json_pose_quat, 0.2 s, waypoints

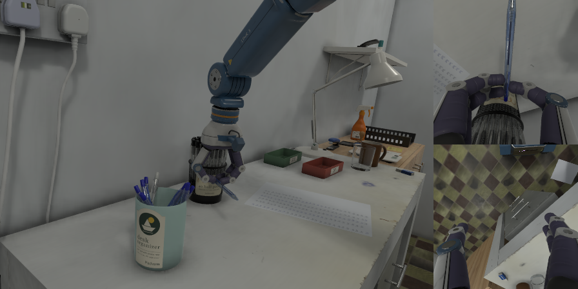R 659 -225 941, 0 0 -100, 0 100 0, 126, tips 0 -75 146, 12 74 147, -12 74 147. L 590 547 890, 7 2 -100, -29 96 0, 4, tips 0 12 129, 12 -9 130, -12 -8 131. Camera -99 649 1136, 97 -13 -22, -12 -99 9
{"right": {"position": [0.659, -0.225, 0.941], "rotation": [0.002, 0.000, -1.000, 0.000], "gripper": 0.126, "thumb": [0.000, -0.075, 0.146], "index": [0.012, 0.074, 0.147], "middle": [-0.012, 0.074, 0.147]}, "left": {"position": [0.590, 0.547, 0.890], "rotation": [0.036, -0.144, 0.989, 0.003], "gripper": 0.004, "thumb": [0.000, 0.012, 0.129], "index": [0.012, -0.009, 0.130], "middle": [-0.012, -0.008, 0.131]}}

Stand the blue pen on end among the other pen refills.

{"right": {"rotation": [0.001, 0.000, -1.000, 0.000]}, "left": {"position": [0.585, 0.550, 0.919], "rotation": [0.032, -0.232, 0.972, 0.006], "gripper": 0.000, "thumb": [0.000, 0.007, 0.126], "index": [0.012, -0.005, 0.128], "middle": [-0.012, -0.004, 0.129]}}
